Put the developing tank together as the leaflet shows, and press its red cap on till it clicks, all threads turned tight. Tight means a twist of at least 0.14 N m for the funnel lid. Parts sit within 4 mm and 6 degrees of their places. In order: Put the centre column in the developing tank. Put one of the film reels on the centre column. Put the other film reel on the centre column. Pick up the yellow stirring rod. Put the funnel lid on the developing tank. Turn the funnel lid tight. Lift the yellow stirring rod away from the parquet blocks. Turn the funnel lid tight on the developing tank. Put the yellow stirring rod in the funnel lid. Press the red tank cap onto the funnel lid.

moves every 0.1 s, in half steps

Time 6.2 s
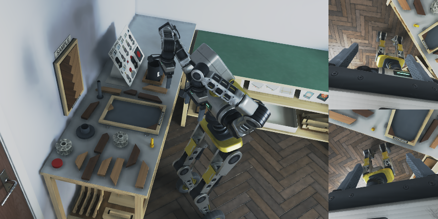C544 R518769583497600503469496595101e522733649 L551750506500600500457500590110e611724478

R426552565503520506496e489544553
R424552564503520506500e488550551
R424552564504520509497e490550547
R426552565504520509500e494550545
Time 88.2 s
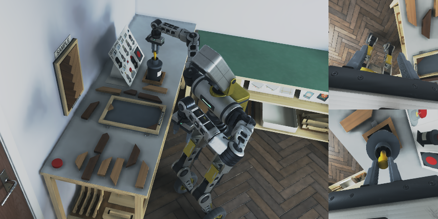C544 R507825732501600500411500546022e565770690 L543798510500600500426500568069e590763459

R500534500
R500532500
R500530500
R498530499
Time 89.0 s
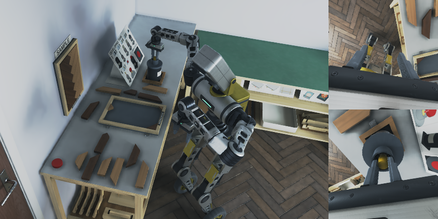C544 R507836732500600500411500546022e566774691 L543798510500600500426500568069e590763459

hold
R500500500500500500512
hold
hold
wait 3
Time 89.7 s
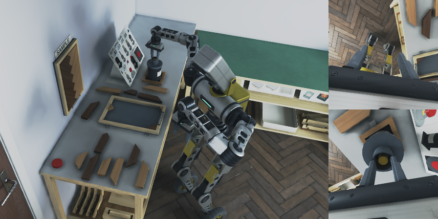C544 R507836732500600500411500546034e566774691 L543798510500600500426500568069e590763459

R500494500
R500470500500496500500
R500446500502488501505
R502448501503454502500
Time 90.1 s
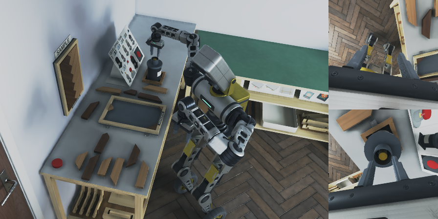C544 R507828732500600501408499539039e566771690 L543798510500600500426500568069e590763459

R500464500503418502504e511500498
R499480502505400503500e512508501
R499490502506396502505e513506499
R499494502509396501500e509506501
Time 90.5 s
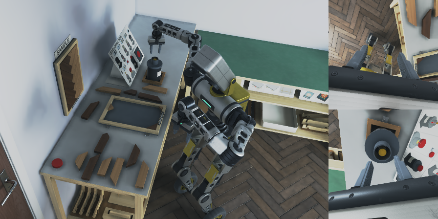C544 R507824733497600503406498467048e568772690 L543798510500600500426500568069e590763459

R497494500509394501505
R499494502510394500500
R499494502511396498504
R499494502511396498500e509510501
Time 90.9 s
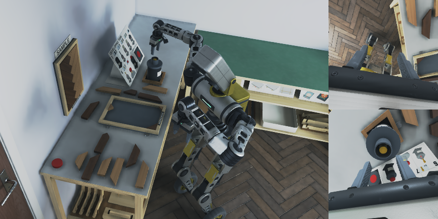C544 R507823733493600507455503411057e571772690 L543798510500600500426500568069e590763459

R499494502511396498505
R500494500512396497500
R500494500513396495505
R499494502516396494500e510508500
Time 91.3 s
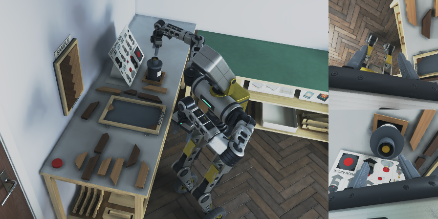C544 R507822733490599509530512405067e573773690 L543798510500600500426500568069e590763459

R499494502516396494504
R499494502516396494500
R497494500517396493505e507508500
R499494502519396491500
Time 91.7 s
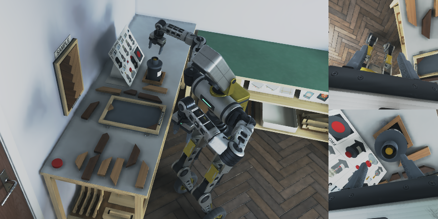C544 R506820733486598512587518455076e575775690 L543798510500600500426500568069e590763459

R499494502520398490505
R500494500520398490500
R498492499520398490504e508506499
R499492502521398488500e508508499
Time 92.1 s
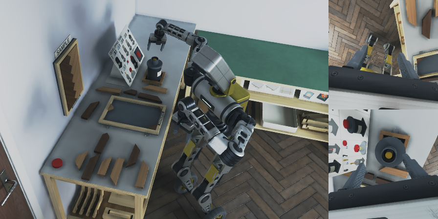C544 R506819733483597515595512529086e577776689 L543798510500600500426500568069e590763459

R499494502521404488500e508508499
R499496502519422491500
R499498502515444493500
R500498500508470496500
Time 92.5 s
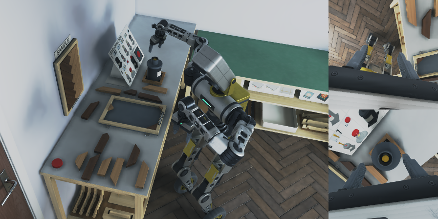C544 R506818734481596518568500573086e579776689 L543798510500600500426500568069e590763459

R500498500501490498503
R500500500
hold
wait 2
B500500503
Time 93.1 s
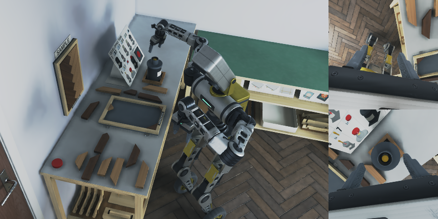C544 R506818734481597517567500574089e579776689 L543798510500600500426500568069e590763459

B500500513
B500500527
R497498498 L501500498 B500500542
B500500554
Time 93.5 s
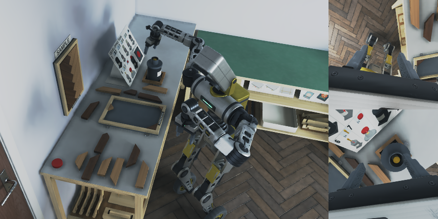C544 R495818726479597516562500579089e570776687 L548798506500600500422500562069e599763459

L501500498 B500500563
R499500499 L501500499 B500500570
B500500574
R499500499500498500500 L500500500500498500500 B500500574
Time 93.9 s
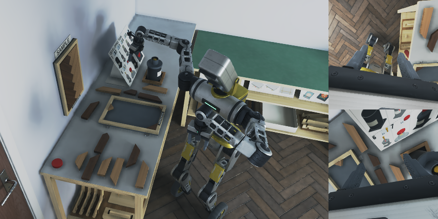C544 R466818701477597511544500590089e548776679 L564798497500600500411500545069e623763460

L500500500 B500500572
B500500566
R503500501 B500500558
B500500547
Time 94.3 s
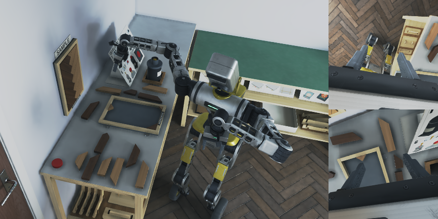C544 R445818672475597506525500597089e530776666 L580798491500600500403500526069e646763467

R501500502 B500500534
R499502503 L498500501 B500500520
R500502504 B502500507
R502500504500502500500 L498500501500502500500 B511500500
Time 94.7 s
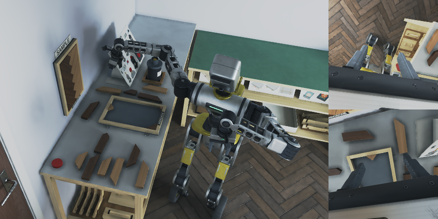C544 R438818661475597504518500598089e524776661 L586798489500600500402500519069e653763470

B525500499
B540500500
B551500501
B558500500
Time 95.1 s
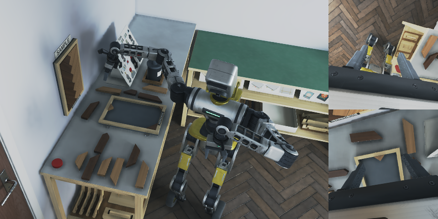C544 R432818648475597505519500598089e517776648 L579798476500600500402500520069e646763457

B561500500
B559500500
B554500500
B544500500
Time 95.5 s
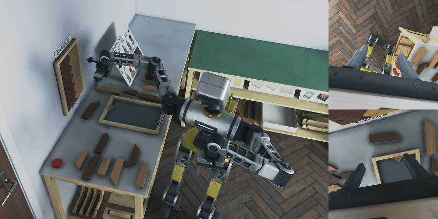C544 R421818625475597505519500598089e506776625 L568798453500600500402500520069e635763434

B532500500
B517500500
L502498504
hold
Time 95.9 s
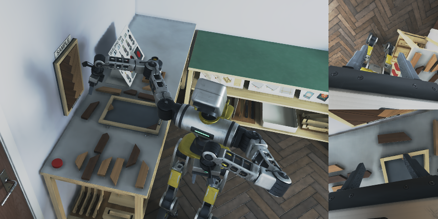C544 R417818617475597505519500598089e502776617 L564798445500600500402500520069e631763426

hold
hold
hold
hold
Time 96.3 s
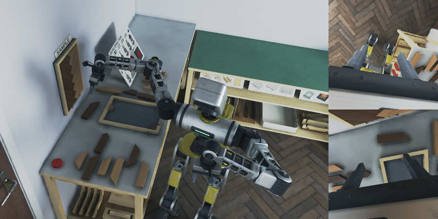C544 R417818618475597505519500598089e502776617 L564798446500600500402500520069e631763426

hold
R490512476
R479526452
R470538430
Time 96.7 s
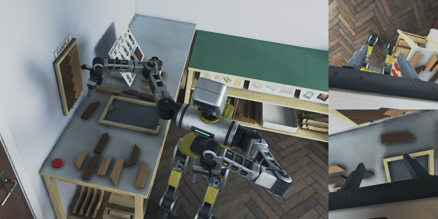C544 R414821611475597505519500598089e500777616 L564798446500600500402500520069e631763426

R467544418
R464546411e455512482
R464546411e449516478
R464546411e448516475
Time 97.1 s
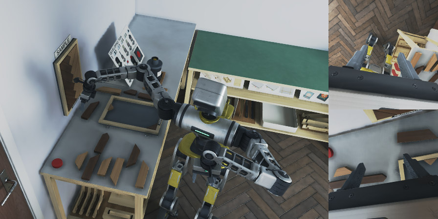C544 R407831593475597505519500598089e491779613 L564798446500600500402500520069e631763426

R464546413
R464546411
R464548411
R464548411
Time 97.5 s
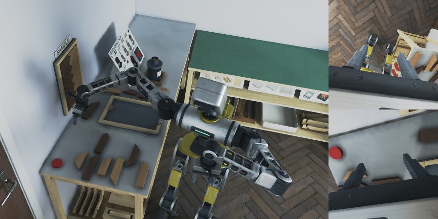C544 R399842574475597505519500598089e478780605 L564798446500600500402500520069e631763426

R464546413e441518449
R464546413
R464544411
R464546413
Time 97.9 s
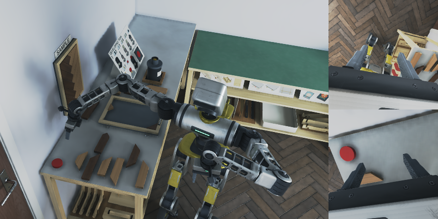C544 R391852555475597505519500598089e466783592 L564798446500600500402500520069e631763426

R464546411
R464546411
R464546413
R463546414
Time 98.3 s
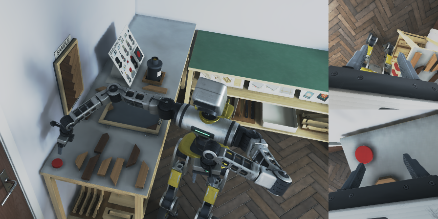C544 R383862536475597505520500598089e455787575 L564798446500600500402500520069e631763426

R465544419
R473536433
R482524453
R490512476
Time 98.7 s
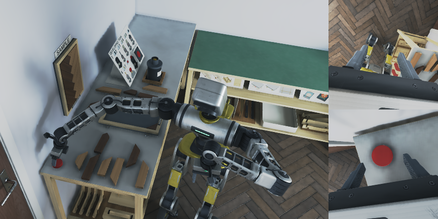C544 R378869523475597505519500598089e451792557 L564798446500600500402500520069e631763426

hold
hold
hold
hold
hold
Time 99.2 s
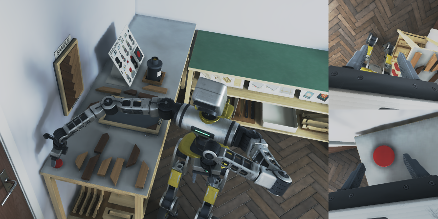C544 R378869523474597505519500598089e451793556 L564798446500600500402500520069e631763426

R501498502
hold
hold
hold
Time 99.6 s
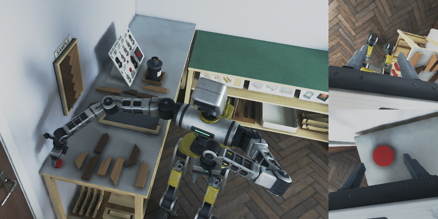C544 R378868523474597505519500598089e451792556 L564798446500600500402500520069e631763426

R496518502500500500492
R493534503500500500488
R493542503
R493536503
